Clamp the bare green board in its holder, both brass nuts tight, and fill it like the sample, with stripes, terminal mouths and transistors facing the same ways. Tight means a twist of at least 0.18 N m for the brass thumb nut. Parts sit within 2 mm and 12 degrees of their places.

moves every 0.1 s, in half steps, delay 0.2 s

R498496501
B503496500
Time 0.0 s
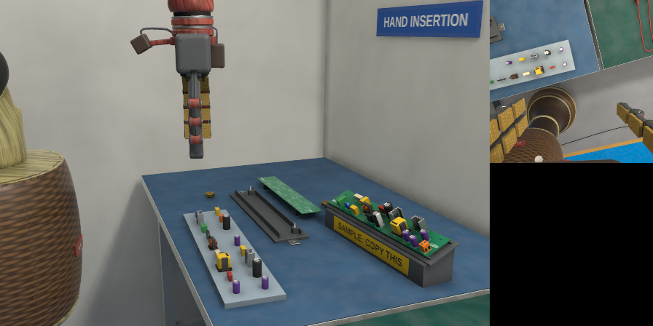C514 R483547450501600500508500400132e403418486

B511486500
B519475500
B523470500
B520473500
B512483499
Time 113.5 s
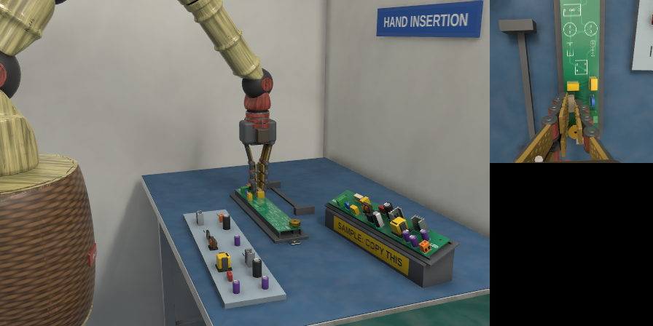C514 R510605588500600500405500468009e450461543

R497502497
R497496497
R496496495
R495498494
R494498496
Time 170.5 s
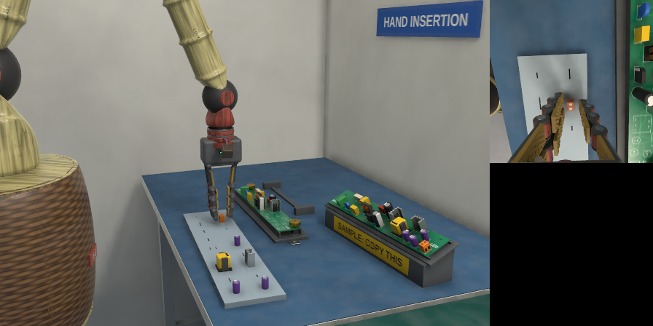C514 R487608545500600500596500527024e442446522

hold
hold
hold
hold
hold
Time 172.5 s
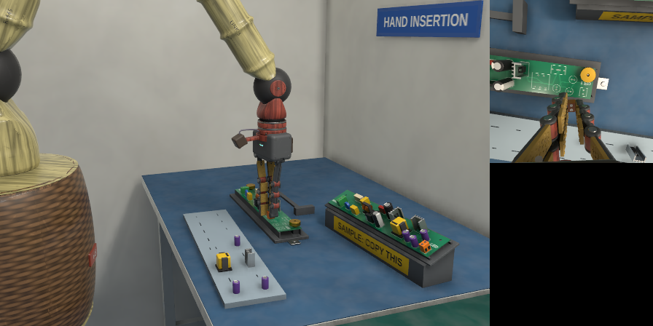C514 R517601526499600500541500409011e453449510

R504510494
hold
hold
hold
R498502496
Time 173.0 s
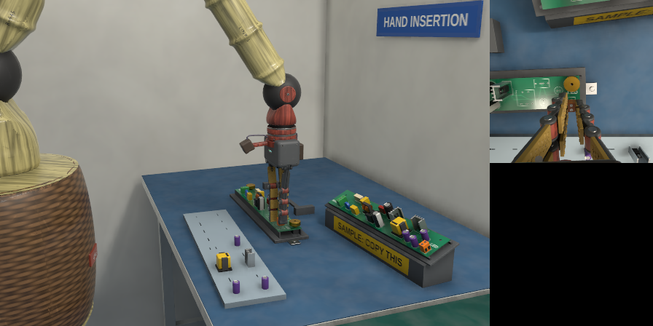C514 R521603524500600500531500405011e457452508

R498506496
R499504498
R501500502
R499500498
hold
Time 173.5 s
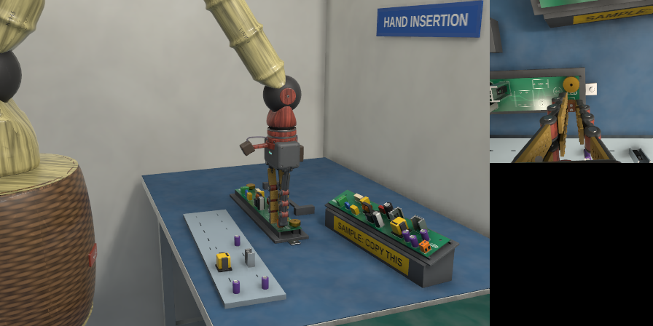C514 R522604524500600500531500405011e457453508

R498500496
R498502496
R497502499
hold
hold
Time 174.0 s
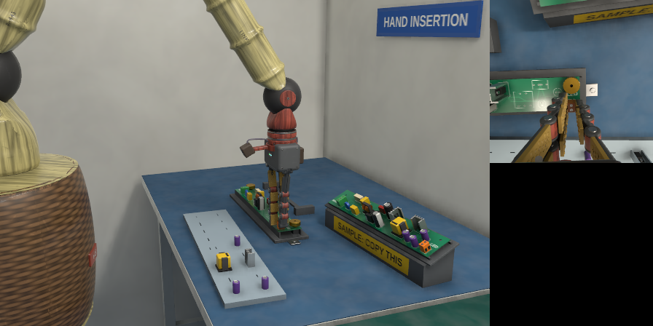C514 R522605524500600500531500405011e458454508

R499500498500500500510
R499500498500500500504
hold
hold
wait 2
R497486497
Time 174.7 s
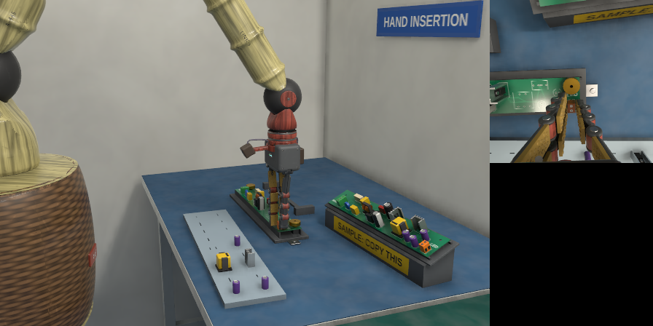C514 R522606524500600500531500405017e458454509

R495470498
R493460490500502500509
R490460472500508500500
R482470445500518500500
R470484419500530500500
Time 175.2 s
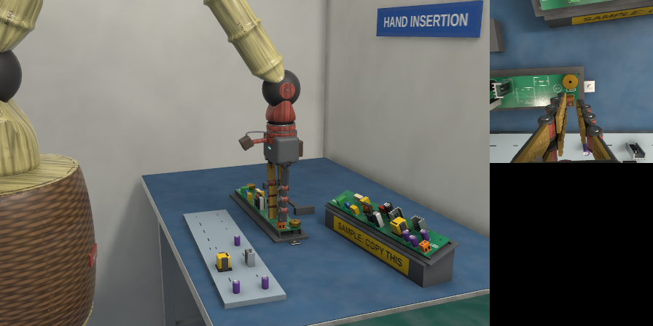C514 R521600523500600500530500405015e456451508

R462494401500540500500
R458498392500548500500
R456498388500554500500
R458496387498556501500
R458496387498556501500
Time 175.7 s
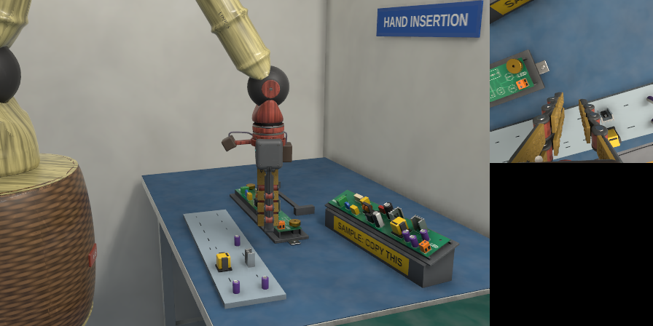C514 R512598498501600500495500400024e450444496

R457496390498554501500
R460496397498548501500
R465498408498540501500
R472500423498532501500
R475504439496524502500
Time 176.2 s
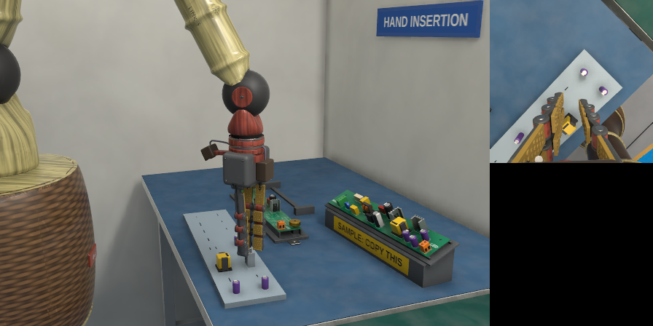C514 R502597469501600501449501414024e445441480

R480508456496514502500
R489514476
R495514489
hold
hold
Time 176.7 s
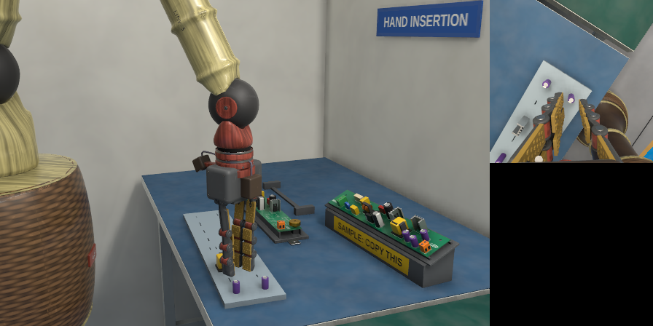C514 R497600456500600500436500423024e443442471

hold
hold
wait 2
R499498503
hold
hold
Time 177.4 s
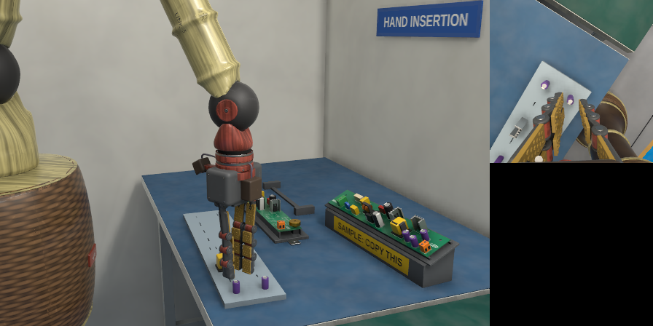C514 R497601456500600499437499423024e444442471

hold
R498508501
R499518503502502499500
R497524503
R498522501
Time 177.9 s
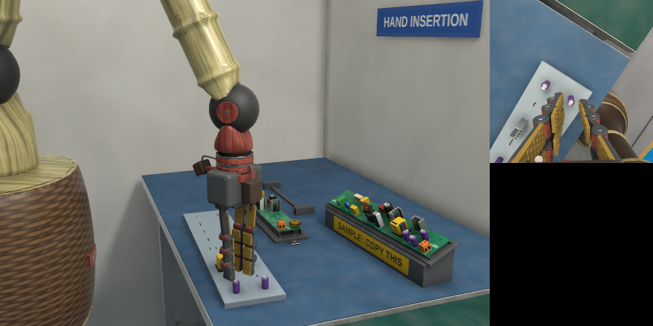C514 R497602456500600500437500423024e445443471

R498518501
R498512501500500500482
R496506502
hold
hold
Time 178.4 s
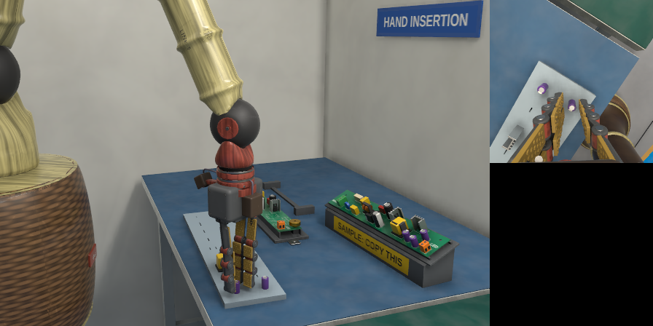C514 R497608457500600500436500423024e448447470

hold
hold
hold
hold
R498494501
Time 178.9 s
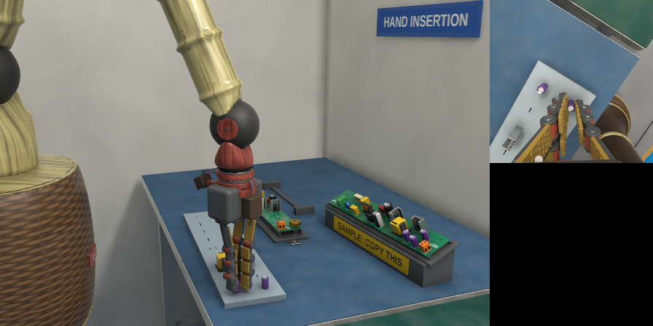C514 R497608457500600500436500423011e448447470

R498486501
R498472501
R499454507
R503442521
R517450558
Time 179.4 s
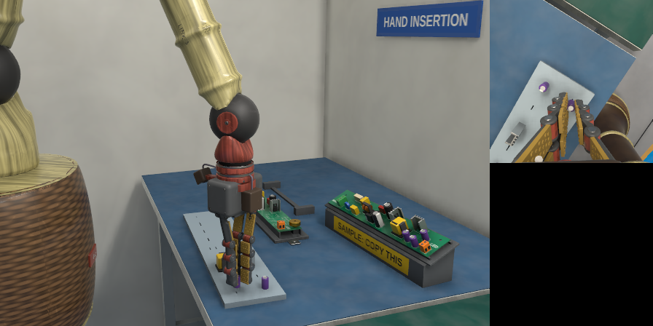C514 R497604457500600500436500423010e447445470

R527468595500498500500
R534484620
R538494628500498500500
R537498626502496499500
R537496626
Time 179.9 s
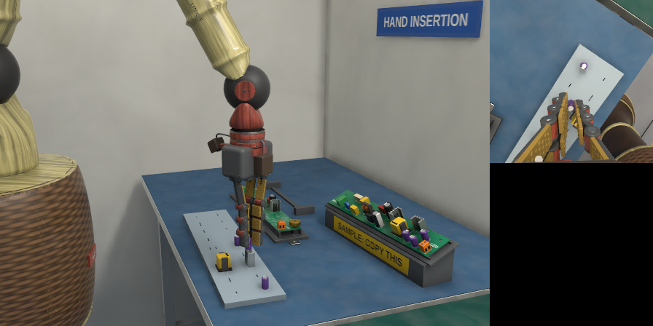C514 R504595479500600499437499423010e444440482

R537494626502498499500
R536496624
R535498616504498498500
R531502602504498498500
R524512582
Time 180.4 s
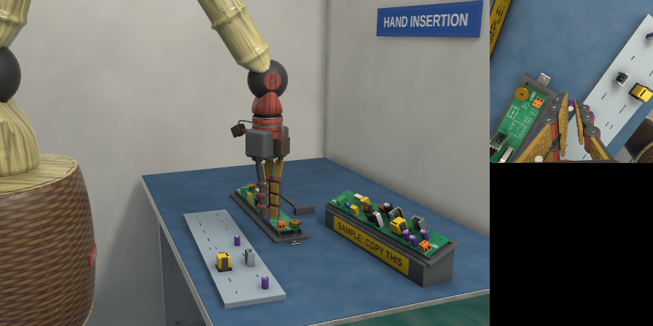C514 R514595513500600498439498421010e449443501

R516524559
R509530531
R504528509
R499514498
R498502496
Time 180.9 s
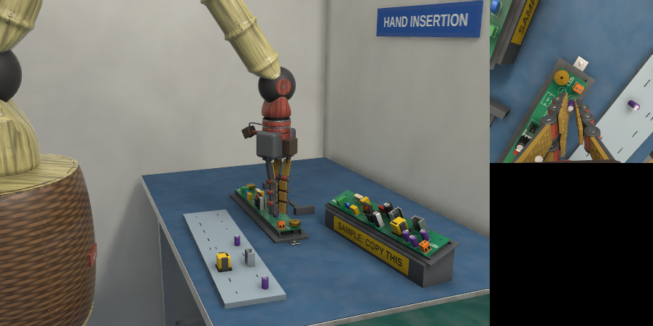C514 R519601530500600499439499421010e454450511

hold
hold
hold
hold
R498496496
R498496495
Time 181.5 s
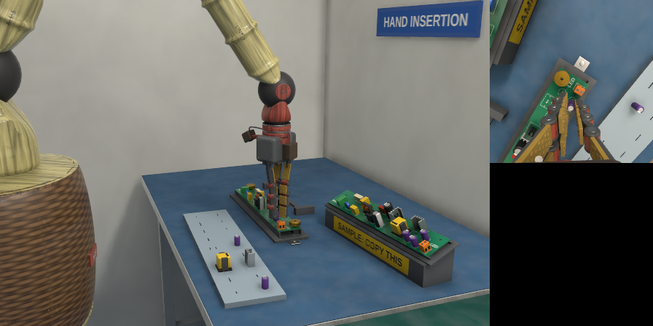C514 R519602530500600500439500421010e455452512

hold
hold
hold
R497500499500498500500
R496504502
R498504501
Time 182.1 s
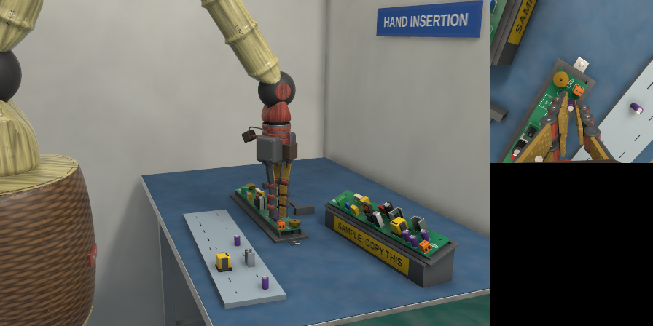C514 R519602530500600500439500420010e455452511

R501502497
R498498496
R494498496
R495502498
R497506499
